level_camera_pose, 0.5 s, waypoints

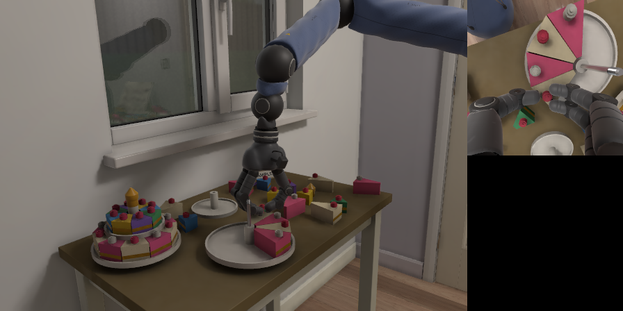R 55 375 880, -8 100 -6, -91 -9 -40, 14, tips 0 -20 158, 15 16 160, -15 18 161. Base. Camera 441, -1 25 97, 100 4 0
R514594470492600494409491460014t500500500i500500500m500500500 B500500500

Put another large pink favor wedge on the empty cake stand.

R514590470492600494409491460019t500498500i500504500m500502499
